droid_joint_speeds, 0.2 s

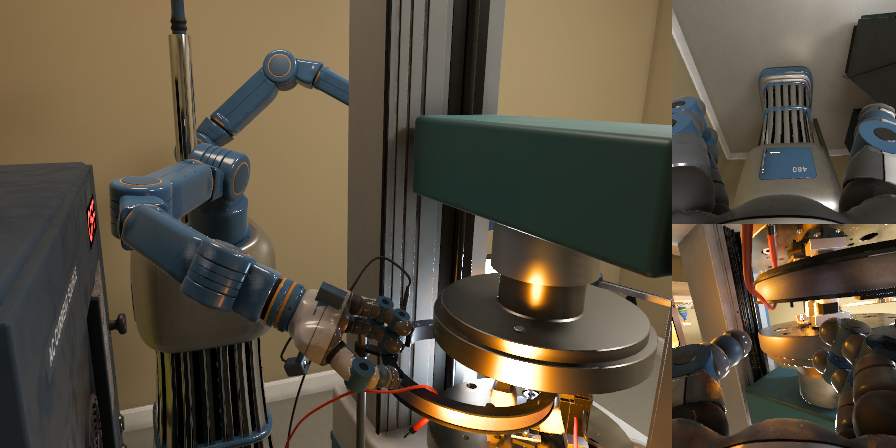R joints -52 -75 -83 58 -27 41 -149, 115 -865 -2, 80 -47 -38, 56 80 19, 52, tips 0 -38 116, 15 36 117, -15 36 117. L joints -26 46 -4 81 -18 63 123, 516 -7 20, 0 0 -100, 0 -100 0, 115, tips 0 72 116, 15 -71 117, -15 -71 117. Torso joints 310. Camera -138 -1361 292, 34 91 -25, 93 -35 0

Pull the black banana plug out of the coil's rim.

[0.58, 0.38, -0.14, 0.76, -0.16, -0.34, 0.31, 0.55, 0.000, 0.000, 0.000, 0.000, 0.000, 0.000, 0.000, 0.000, 0.000, 0.00, 0.00, 0.00, 0.00, 0.00, 0.00, 0.00, 0.00, 0.000, 0.000, 0.000, 0.000, 0.000, 0.000, 0.000, 0.000, 0.000, 0.000]
